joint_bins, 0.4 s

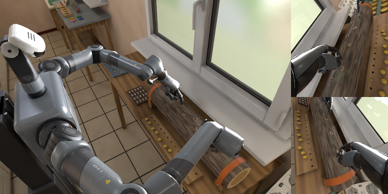R joints 49 84 -52 96 104 -56 -25, 594 -365 1044, -7 -7 -99, 71 70 -10, 0, tips 35 77 95, 30 110 120, 6 40 65, -13 37 59. L joints 66 48 -66 103 63 -62 31, 605 21 1045, -7 6 -100, -77 63 10, 0, tips 35 -77 95, 30 -110 120, 6 -40 65, -13 -37 60. Torso joints 742. Base. Camera 197 -682 1802, 26 69 -67, 90 -43 -10

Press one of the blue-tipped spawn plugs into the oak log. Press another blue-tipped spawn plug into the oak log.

126 123 122 123 126 134 124 0 128 128 128 128 128 128 128 128 128 128 128 128 123 124 124 123 122 133 127 0 128 128 128 128 128 128 128 128 128 128 128 128 127 128 128 128
